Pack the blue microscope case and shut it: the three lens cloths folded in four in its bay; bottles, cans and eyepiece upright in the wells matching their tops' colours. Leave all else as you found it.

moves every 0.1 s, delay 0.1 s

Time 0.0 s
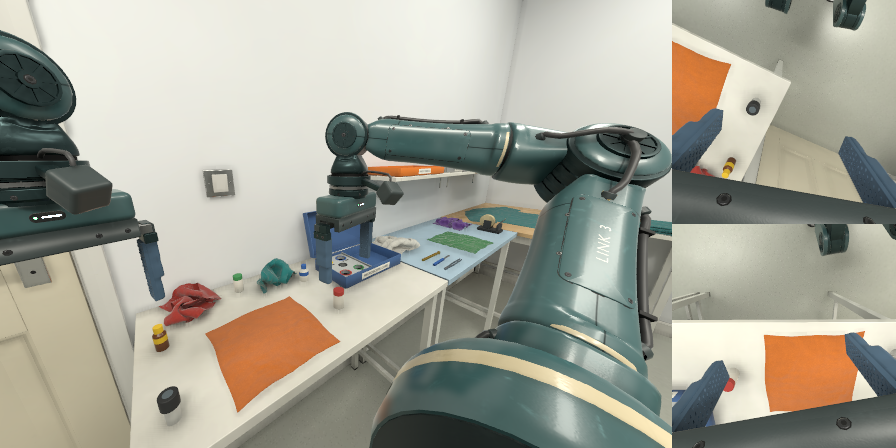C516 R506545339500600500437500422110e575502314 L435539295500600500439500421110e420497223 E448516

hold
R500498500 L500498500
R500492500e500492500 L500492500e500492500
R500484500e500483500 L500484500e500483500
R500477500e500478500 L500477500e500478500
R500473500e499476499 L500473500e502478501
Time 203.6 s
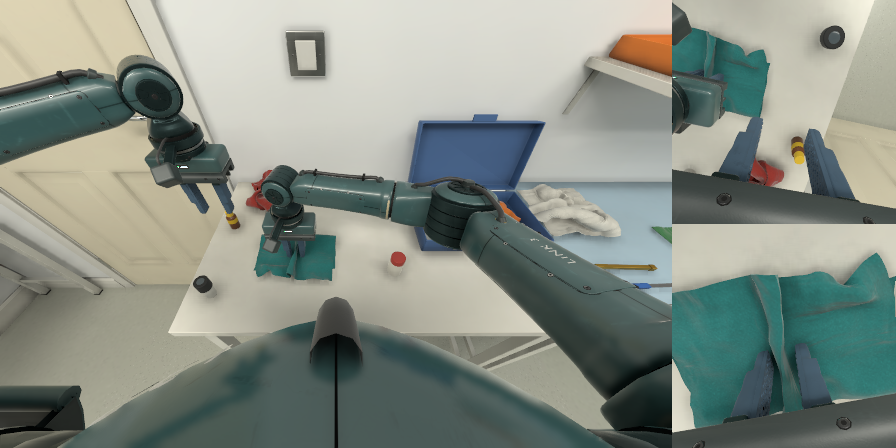C548 R475618332501600500400501501022e545556306 L440576328500600500400500500040e382528282 E500548

R500502499499500501495
hold
R500502500500500500500
hold
R500502500500500500495
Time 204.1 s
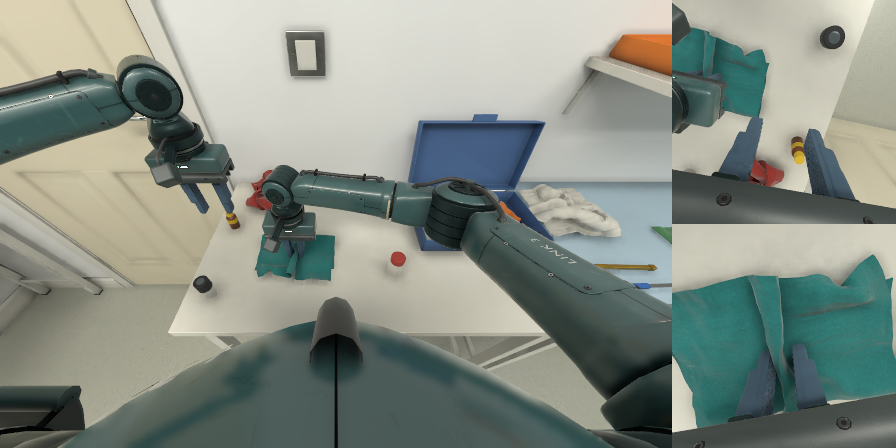C548 R475618332501600500400501501018e545557306 L440576328500600500400500500040e382528282 E500548

hold
hold
hold
R500502500499500500493
R500502500499500500493
hold
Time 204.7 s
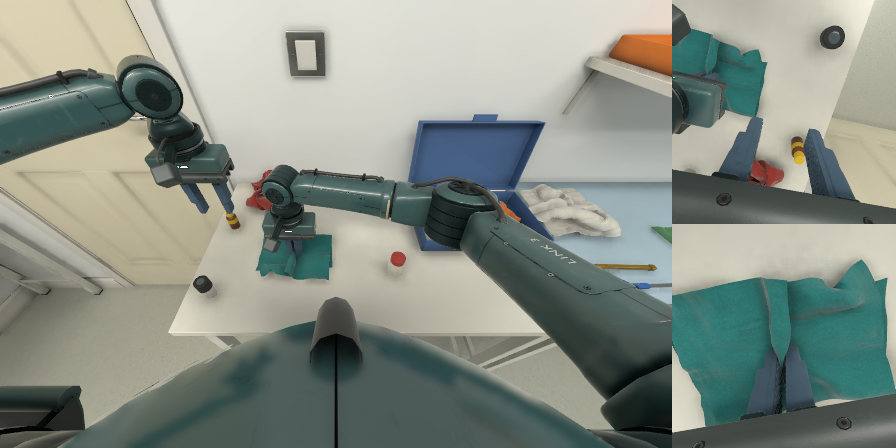C548 R475618332501600500400501500005e545557306 L440576328500600500400500500040e382528282 E500548

R500503499500500500504
R500503499500500500495
hold
hold
hold
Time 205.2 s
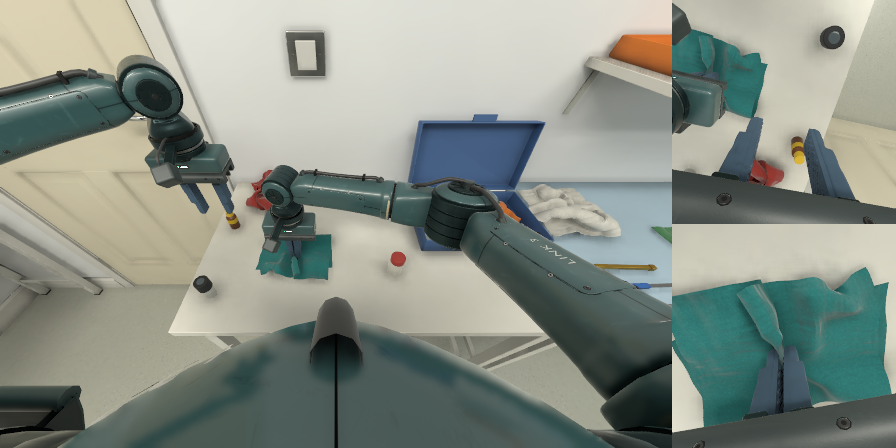C548 R475618332501600500400501500002e545557306 L440576328500600500400500500040e382528282 E500548

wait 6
R501497500
R501491500
R500482501
R500477500
R500475500e503485504
R501474500
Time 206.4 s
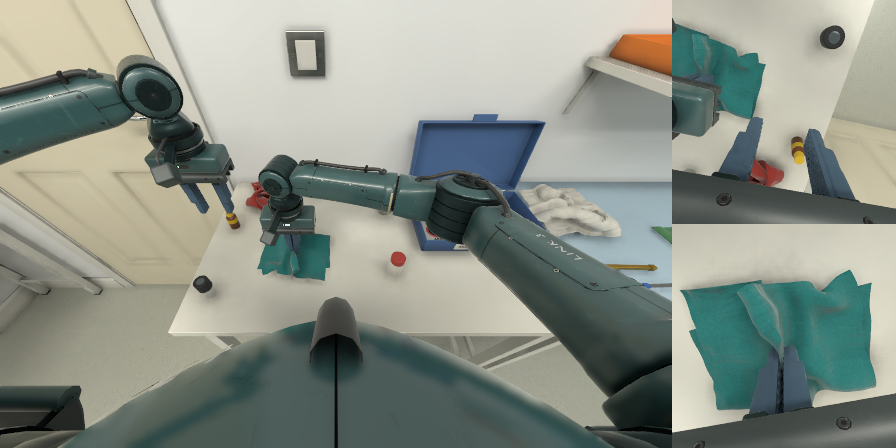C548 R475610332501600500400501500002e546552307 L440576328500600500400500500040e382528281 E500548

R501474501
R500475501500499500500
R501475500
R503476500
R507477501 L500500500
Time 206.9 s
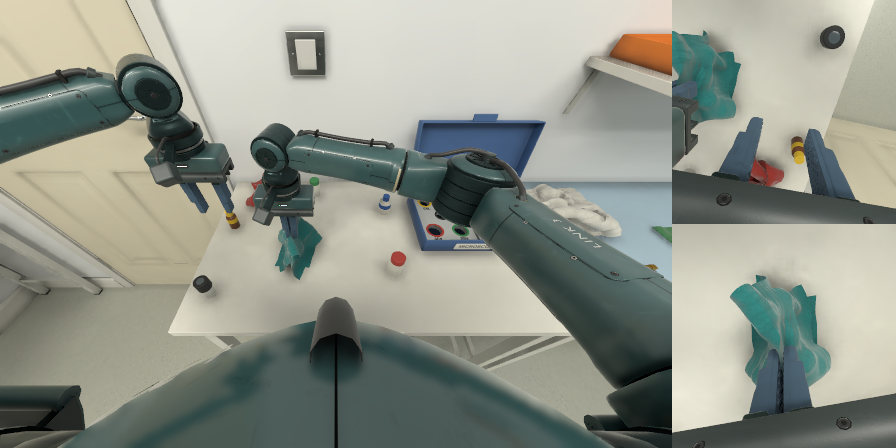C548 R476595332500600500400500500002e547545309 L440576328500600500400500500040e382528281 E500548

R510478502
R513478502
R514479502
R516482501500500500500e515488502
R518483501
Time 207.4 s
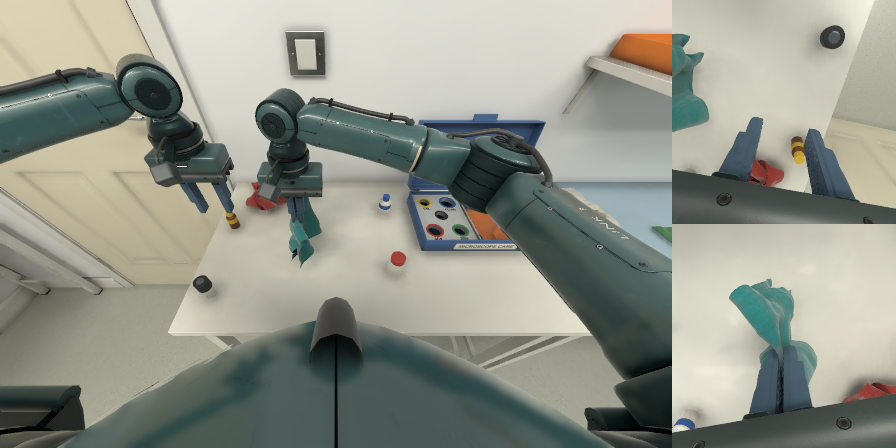C548 R482585333500600500400500500002e553540310 L440576328500600500400500500040e382528281 E500548

R520485501
R520486501
R518487501500500500500
R516489501
R512492501
